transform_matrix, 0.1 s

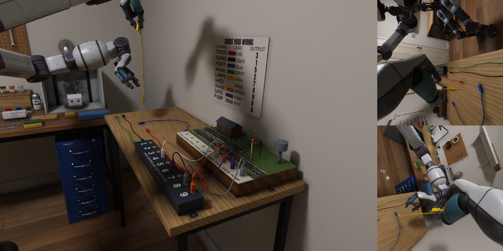R 733 371 502, 35 26 -90, -58 81 1, 0, tips 23 45 153, 26 71 155, 9 56 79. L 714 450 215, 46 -47 -75, 71 71 -1, 18, tips 21 -31 153, 23 -85 155, 8 -54 92. Base. Camera 417 -832 445, 41 85 -33, 90 -43 1
right matrix: -0.731 -0.583 0.354 0.733 -0.522 0.813 0.260 0.371 -0.440 0.006 -0.898 0.502; gripper: 0.000; thumb: 0.023 0.045 0.153; index: 0.026 0.071 0.155; middle: 0.009 0.056 0.079
left matrix: -0.535 0.708 0.461 0.714 0.525 0.706 -0.475 0.450 -0.662 -0.012 -0.750 0.215; gripper: 0.018; thumb: 0.021 -0.031 0.153; index: 0.023 -0.085 0.155; middle: 0.008 -0.054 0.092
base: 0.000 0.000 0.000

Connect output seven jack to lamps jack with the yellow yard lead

right matrix: -0.731 -0.583 0.354 0.733 -0.522 0.812 0.260 0.371 -0.440 0.006 -0.898 0.502; thumb: 0.027 0.065 0.146; index: 0.028 0.050 0.147; middle: 0.009 0.055 0.079
left matrix: -0.537 0.692 0.481 0.714 0.526 0.721 -0.451 0.448 -0.659 0.011 -0.752 0.212
